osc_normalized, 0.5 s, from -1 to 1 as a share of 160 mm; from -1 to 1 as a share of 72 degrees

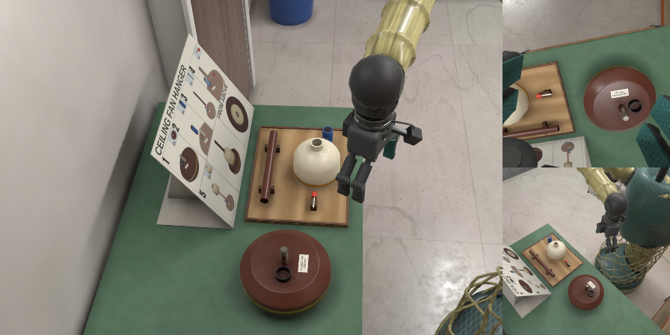R 462 276 309, 0 0 -100, 0 100 0, 112. Camera 176 955 1181, 42 -50 -76, -82 -57 -8

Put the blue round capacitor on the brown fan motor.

[0.091, -0.108, -0.078, -0.001, -0.001, -0.046, -1.00]
